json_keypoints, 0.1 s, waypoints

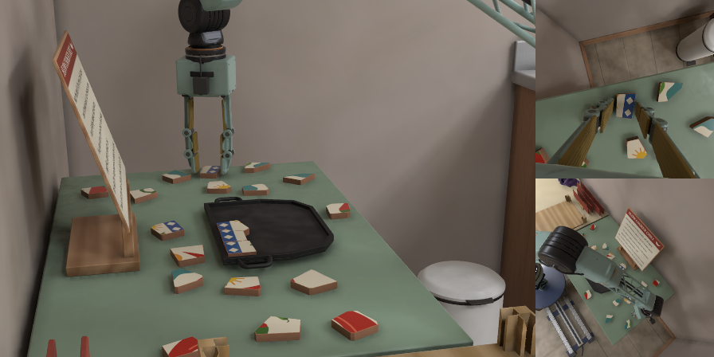R 985 -110 31, 0 0 -100, -87 -50 0, 56. Base. Camera -219 1145 539, 61 -74 -30, -77 -63 -1
{"arm": {"points": [984.6, -109.8, 151.5, 1017.4, -91.2, 31.4, 951.8, -128.8, 31.5]}, "base": [0.0, 0.0, 0.000]}

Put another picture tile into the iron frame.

{"arm": {"points": [984.9, -110.1, 151.5, 1010.1, -95.4, 31.4, 959.2, -124.7, 31.5]}, "base": [-0.5, 0.4, 0.000]}
